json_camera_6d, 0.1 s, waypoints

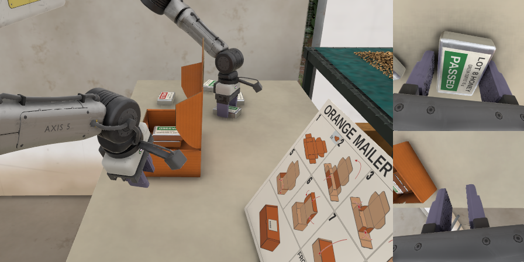R -106 82 713, 17 61 77, -24 78 -57, 24. L 106 -75 1296, -1 89 45, -46 40 -79, 63. Base. Camera 539, 1 -89 -46
{"right": {"position": [-0.106, 0.082, 0.713], "rotation": [0.957, 0.084, -0.278, -0.235, 0.784, -0.574], "gripper": 0.024}, "left": {"position": [0.106, -0.075, 1.296], "rotation": [0.888, 0.216, -0.406, -0.460, 0.399, -0.793], "gripper": 0.063}, "base": [0.000, 0.000, 0.000]}

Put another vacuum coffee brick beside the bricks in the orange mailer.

{"right": {"position": [-0.105, 0.082, 0.714], "rotation": [0.956, 0.082, -0.281, -0.235, 0.786, -0.571], "gripper": 0.024}, "left": {"position": [0.107, -0.075, 1.295], "rotation": [0.893, 0.212, -0.398, -0.451, 0.400, -0.798], "gripper": 0.054}, "base": [0.001, 0.000, 0.000]}
